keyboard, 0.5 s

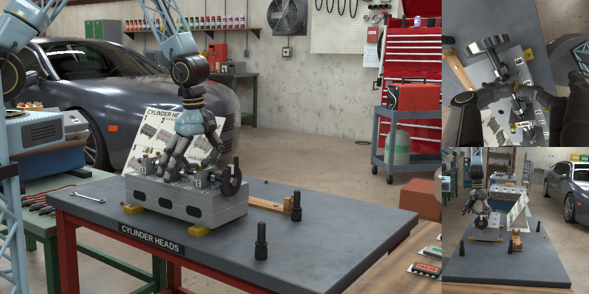R -59 344 1301, 9 100 5, -89 10 -44, 6, tips 0 -16 156, 30 109 169, 0 14 159, -30 109 168. Camera 524, 0 21 98, 100 0 0

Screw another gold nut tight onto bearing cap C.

> f2 w1 e9 x6 index 0 -7 4 ring 0 -11 6
